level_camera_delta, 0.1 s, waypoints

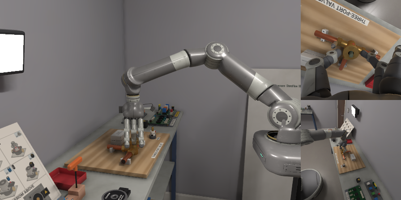R -81 415 1091, 0 100 0, 8 0 -100, 58, tips 0 -42 175, 30 124 157, 0 40 178, -30 125 157. Base. Camera 1379, 0 21 98, 100 1 0

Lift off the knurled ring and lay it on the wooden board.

R500500500500499500497t500502501i500500500m500497500r500499500 B500500500
